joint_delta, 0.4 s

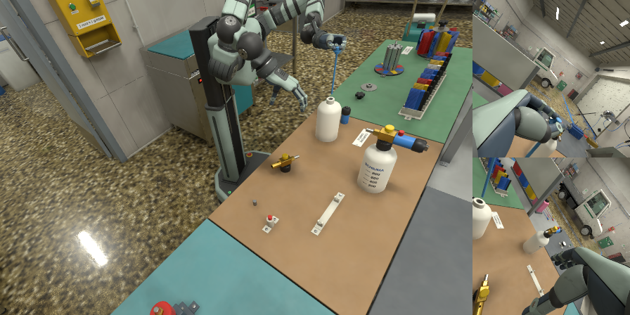R joints 157 -7 -75 118 -67 -21 -21, 383 -413 327, 0 0 -100, 100 0 0, 81, tips 13 -10 103, 18 89 104, 3 90 105, -11 90 102. L joints 116 23 73 120 4 50 28, 484 -136 385, 18 -98 0, -98 -18 1, 2, tips 13 -29 104, 14 -48 105, 5 -38 53, -9 -37 46. Torso joints 710. Base. Camera 561 -1065 760, -38 62 -68, 91 39 -15

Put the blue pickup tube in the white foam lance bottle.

L490498483505472508475498t501488496i502512495m500501500r500500500 B500500500
